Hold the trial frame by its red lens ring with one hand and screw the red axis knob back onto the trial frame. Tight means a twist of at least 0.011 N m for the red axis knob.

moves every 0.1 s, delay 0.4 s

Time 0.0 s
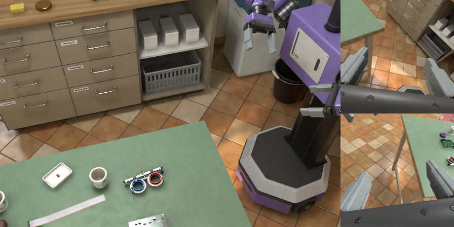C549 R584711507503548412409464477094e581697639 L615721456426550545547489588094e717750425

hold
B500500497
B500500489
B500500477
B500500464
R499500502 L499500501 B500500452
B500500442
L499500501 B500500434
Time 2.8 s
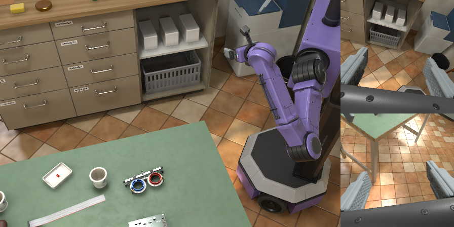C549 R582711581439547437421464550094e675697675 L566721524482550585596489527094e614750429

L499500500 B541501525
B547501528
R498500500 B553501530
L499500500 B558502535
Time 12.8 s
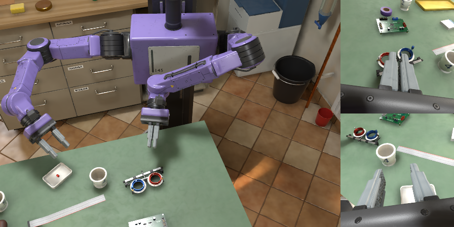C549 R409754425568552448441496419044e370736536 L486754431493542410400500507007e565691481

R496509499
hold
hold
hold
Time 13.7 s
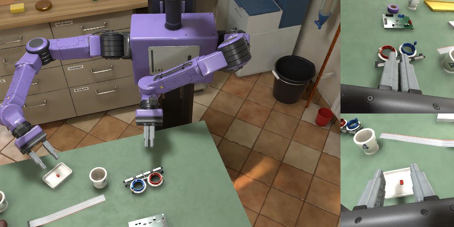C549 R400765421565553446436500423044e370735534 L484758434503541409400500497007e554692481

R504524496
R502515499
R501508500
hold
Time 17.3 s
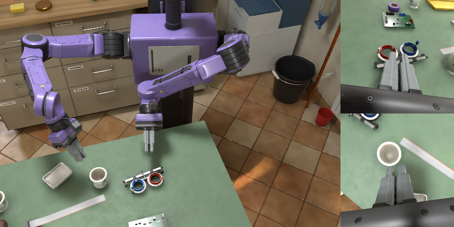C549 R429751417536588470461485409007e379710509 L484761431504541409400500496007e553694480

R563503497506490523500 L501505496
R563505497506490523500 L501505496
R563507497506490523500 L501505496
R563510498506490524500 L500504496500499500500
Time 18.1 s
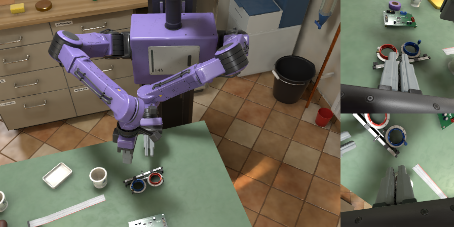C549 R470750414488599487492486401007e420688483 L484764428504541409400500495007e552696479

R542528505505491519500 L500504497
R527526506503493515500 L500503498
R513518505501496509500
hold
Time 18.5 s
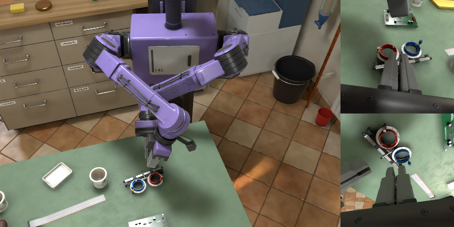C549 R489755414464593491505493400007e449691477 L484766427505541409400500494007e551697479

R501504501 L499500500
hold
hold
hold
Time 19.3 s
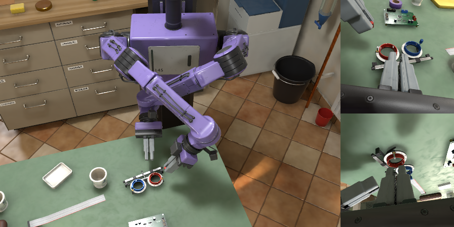C549 R500764415447585492514499401007e469700477 L484767426505541409400500494007e551698478

R495518500 L502507466500499501500
R495518501 L502512467
R496515501 L501514475
R496511501 L501515484
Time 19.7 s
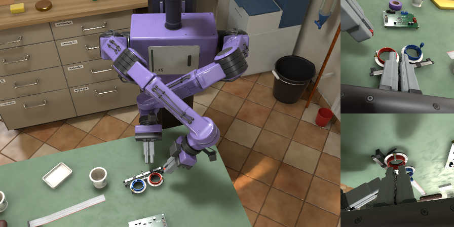C549 R499767416447585492515500401007e469701476 L485767422505541409400500494007e552700477

R497507500 L500514493
L500512498
R500501500 L500508500
L500505500
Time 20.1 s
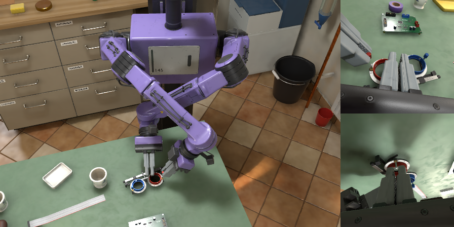C549 R498772416447585492515500401007e467702475 L485770412506541409400500493007e553705475

hold
hold
hold
L500500500500500500493
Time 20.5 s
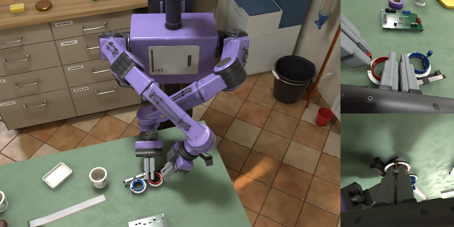C549 R497773416448585492515500401007e466703474 L485774411506541409400500493007e552708474

hold
hold
hold
hold
hold
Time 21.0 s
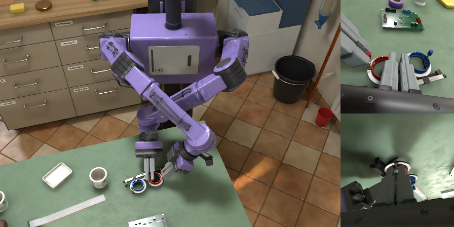C549 R497773416448585492515500401007e466703474 L485774411506541409400500493004e552708474

R500501500
R500503500
R500506500
R500507500
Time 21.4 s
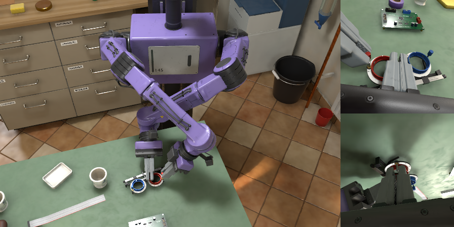C549 R497773416448585492515500401007e466703474 L485774411506541409400499493003e552708474

R500506500
R500505500
R500504500500501501500
R500502500500508500500
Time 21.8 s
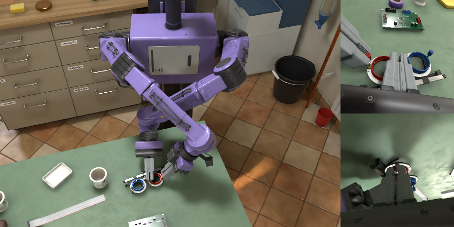C549 R497774416448585492515500401007e466703474 L485774411506541409400499493003e552708474

R500501499500516500500
R500501499500523500500
R500501498500524500500
R501501499500518500500
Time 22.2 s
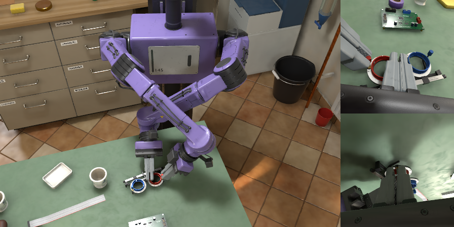C549 R497776416447585492515500401007e467704474 L485774411506541409400499493003e552708474

hold
hold
hold
hold
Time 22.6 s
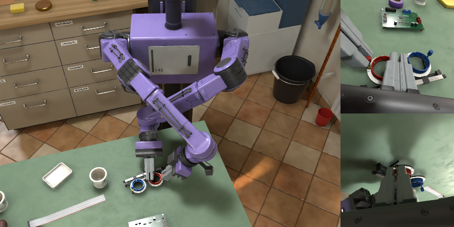C549 R497776415447584505492501400007e471710474 L485774411506541409400499493003e552708474

R500501500
R500501500500501499513
hold
hold
R500500500500500500500 L500500500
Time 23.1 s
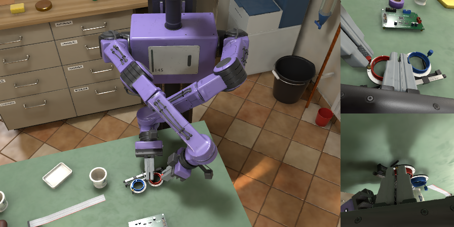C549 R497776415447584507487500401007e473713474 L485774411506541409400500493003e552708474

R500500500500500499500
R498499500499499493500
R497498499497499485500
R496497500496499478500
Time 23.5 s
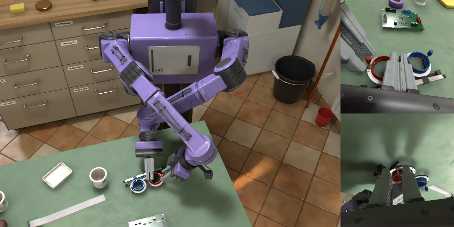C549 R497776415447585508486501401020e473713474 L485774411506541409400500493003e552708474

R497497500496500475500
R498497501497500473500
R498497501497500473500
R498498501497500473500
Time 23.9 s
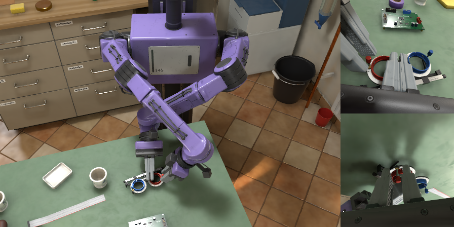C549 R497776415454589506487500401020e469710473 L485774411506541409400499493003e552708474

R497498501497497475500
R498499501499482481500
R499500500501464489500
R500501500501450496500
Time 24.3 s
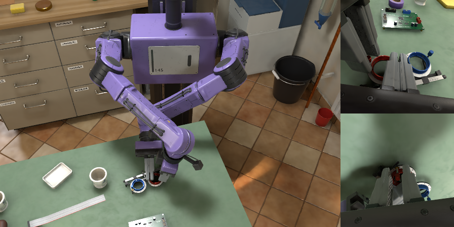C549 R496775415480598502487500401020e449704470 L485774411506541409400499493003e552708474

R500501500501443499500
R500500500500441501500
R500500500500440501500
R500500500500439501500
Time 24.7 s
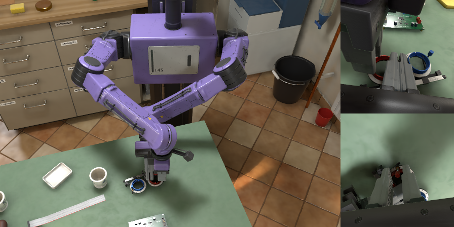C549 R495774415500600500507500400020e434704470 L485774411506541409400500493003e552708474

R500500500501442501500
R500500500501457500500
hold
R500500500500490500500
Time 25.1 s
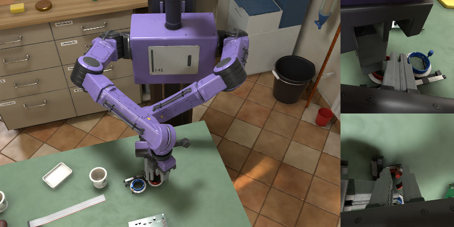C549 R495775415501600499559499419020e433704470 L485774411506541409400500493003e552708474

hold
hold
hold
R500500500500524500480
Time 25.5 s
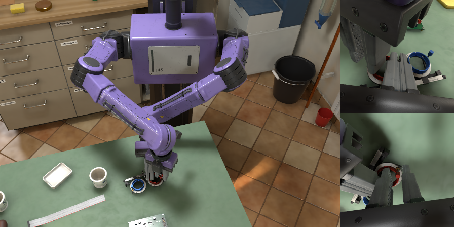C549 R495775415501600500592499460020e433705470 L485774411506541409400500493003e552708474

R501500500500547500500
R501500500500567499500
R501500499500574499500e502497501
R500500499500577499500
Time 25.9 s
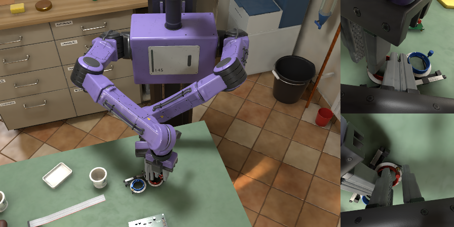C549 R495775415501600500592499461020e433705470 L485774411506541409400500493003e552708474

R500500499500578500500
R500500500499578500500
R500500500499578500500
R500500500499577500500
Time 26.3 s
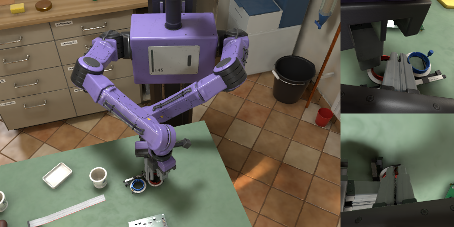C549 R495775415501600500548500412007e433705470 L485774411506541409400499493003e552708474

R500500500500578499500
R500500500500578499500
R500500500500578499500
R500500500500578500500
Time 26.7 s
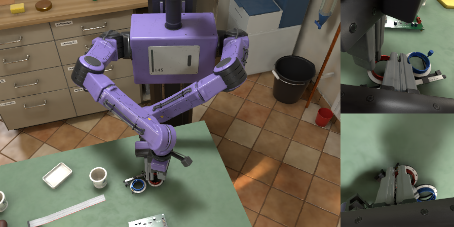C549 R495775415500600500467500406007e434704471 L485774411506541409400500493003e552708474

R500500500500578500500
R500500500500578500500
R500500500500578500500
R500500500499577500500
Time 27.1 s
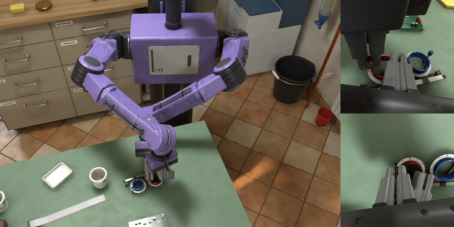C549 R495775415501600500408501461007e434704470 L485774411506541409400500493003e552708474

R500500500500577500500e502496502
R500500500500578500500
R500500500500574499500
R500500500500555500500
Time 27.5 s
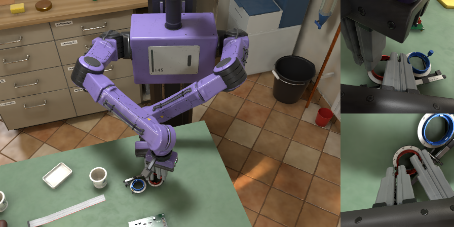C549 R495775415501600500409501543007e434704470 L485774411506541409400500493003e552708474

R500500500500532500500
hold
hold
hold
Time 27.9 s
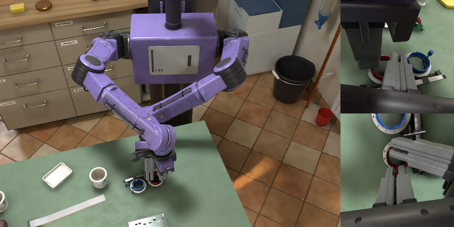C549 R495775415501600500469500595007e434703471 L485774411506541409400500493003e552708474

hold
R500500500500477500510
R500500500500453500508
R500500500500433501500
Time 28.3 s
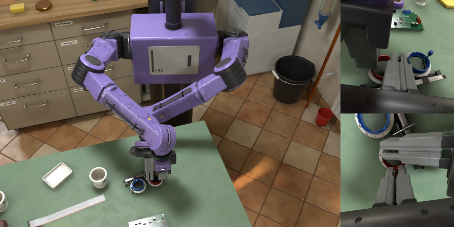C549 R495775415501600500487500599007e434703471 L485774411506541409400500493003e552708474

R500499500500425501500
R500499500500423501500
R500499500500422501500
R500500500500422500500
R500500500500422500500
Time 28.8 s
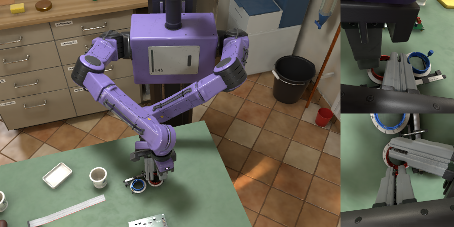C549 R495775415501600500453500588009e434703471 L485774411506541409400500493003e552708474

R500500500500422501500
R500500500500422501500
R500500500500422501500
R500500500501422501500
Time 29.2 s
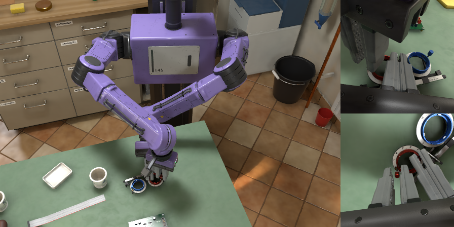C549 R495774415500600500403500525015e434704471 L485774411506541409400500493003e552708474

R500499500501422501500
R500499500500422501500
R501500500500422500500
R500500500500422500500
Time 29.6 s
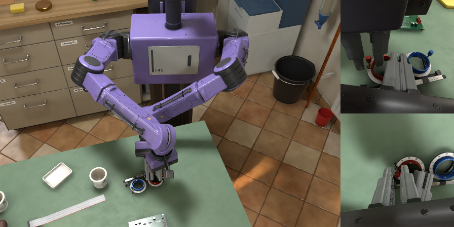C549 R495774415500600499417500445015e434704471 L485774411506541409400500493003e552708474

R500500500501422501500
R500500500500422501500
R500500500500422501500
R501500500500426501500
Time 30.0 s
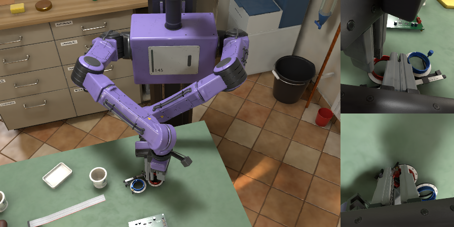C549 R495774415500600499485500401015e434704471 L485774411506541409400500493003e552708474

R500500500500446501500
R500500500501468501500
hold
hold
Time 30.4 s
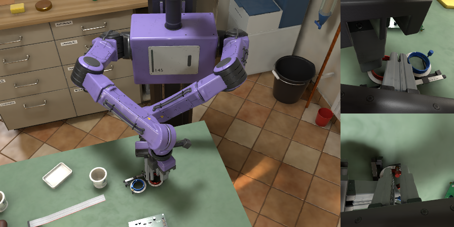C549 R495774415501600499564499423015e433704470 L485774411506541409400500493003e552708474

hold
hold
R500499500500524499485
R500499500499547499500
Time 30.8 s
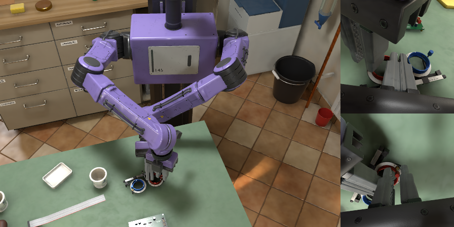C549 R495774415500600500592500461015e434704470 L485774411506541409400500493003e552708474

R500500500499567499500
R500500500499574499500e501497501
R500500500500577499500
R500500500500578499500
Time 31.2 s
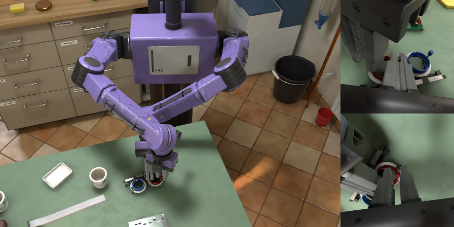C549 R495774415500600500591500459010e434704470 L485774411506541409400500493003e552708474

R500500500500578499500
R500500500500578500500
R500500500500578500500
R500500500500578500500
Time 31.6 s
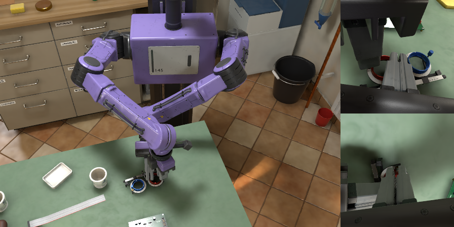C549 R495774415501600500539499408007e434704471 L485774411506540409400500493003e552708474

R500500500499577500500
R500499500499577500500
R500499500499578500500
R500499500500578499500
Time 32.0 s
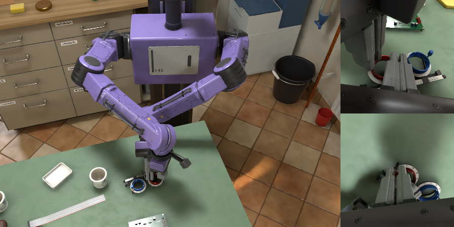C549 R495774415501600500458500409007e434704471 L485774411506541409400500493003e552708474

R500500500500578499500
R500500500500578499500
R500500500500578500500e503496501
R500500500500578500500
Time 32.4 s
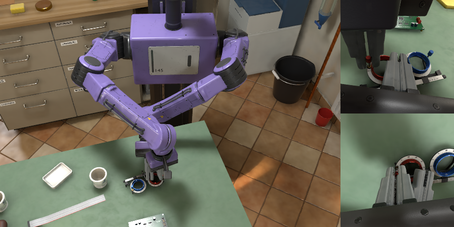C549 R495774415500600500405500470007e434704471 L485774411506541409400500493003e552708474

R500500500500578500500
R500499500500574500500
R500499500500555500500
hold
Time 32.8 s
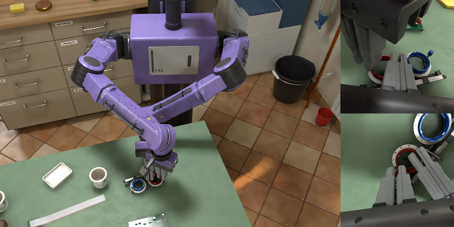C549 R495774415501600500414501551007e434704471 L485774411506540409400500493003e552708474

hold
hold
hold
hold
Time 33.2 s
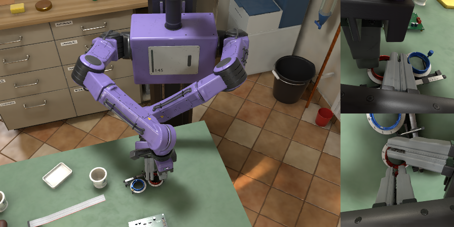C549 R495774415501600500475500597007e434703471 L485774411506541409400500493003e552708474

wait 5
R500499500500477500510
R500499500500454500507
R500499500500434501500
R500500500500426501500
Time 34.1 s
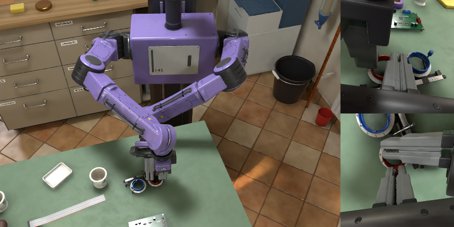C549 R495774415501600500486500599007e434703471 L485774411506541409400500493003e552708474

R500500500500423501500
R500500500500422501500
R500500500500422500500
R500500500500422500500
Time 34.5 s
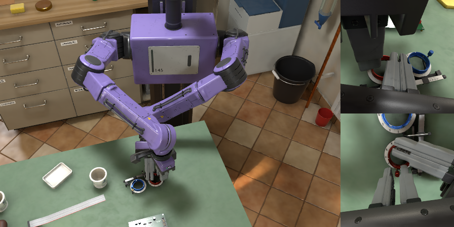C549 R495774415501600500444500583014e434703471 L485774411506541409400500493003e552708474

R500500500500422501500
R500500500500422501500
R500500500500422501500
R500500500501423501500
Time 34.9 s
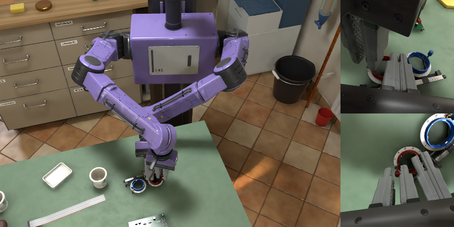C549 R495774415500600500401501514014e434703471 L485774411506541409400500493003e552708474

R500500500501423501500
R500500500500423501500
R500500500500422500500
R500500500500422500500
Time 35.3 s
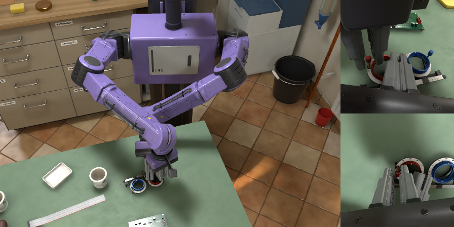C549 R495774415500600500423500436014e434704471 L485774411506541409400500493003e552708474

R500500500501422501500
R500500500501422501500
R500500500500422501500
R500500500500426501500
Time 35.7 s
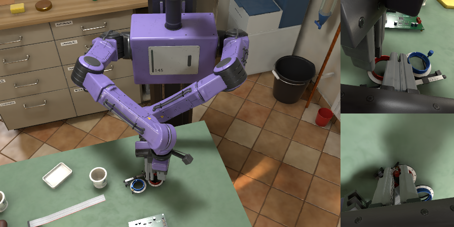C549 R495774415501600499495499400014e434704471 L485774411506541409400500493003e552708474

R500500500500446500500
R500500500500468500500
hold
hold
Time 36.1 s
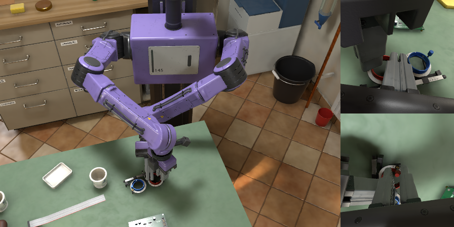C549 R495774415501600500571499430014e434704470 L485774411506541409400500493003e552708474

hold
hold
hold
hold
